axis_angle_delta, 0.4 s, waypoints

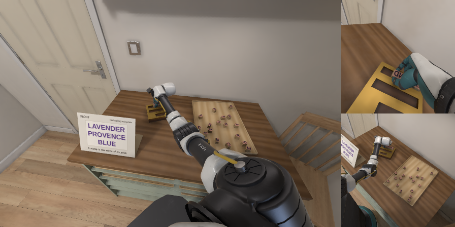R 661 -423 898, 12 22 -97, 92 -38 3, 10, tips 17 29 124, 15 63 125, 7 45 63, -10 43 56, -22 42 51. Base. Head -40 42. Camera 70 -58 1470, 55 -47 -69, -64 -77 2

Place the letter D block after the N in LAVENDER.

position: 0.0 -0.1 -0.1; rotation: -0.61 0.79 0.01 0.3; gripper: 1.4; thumb: 0.0 -0.4 0.0; index: 0.0 0.3 0.0; middle: 0.0 0.0 0.0; ring: 0.0 -0.1 0.0; little: 0.1 0.0 0.0
base: 0.0 0.0 0.0
head: 0.2 -0.1
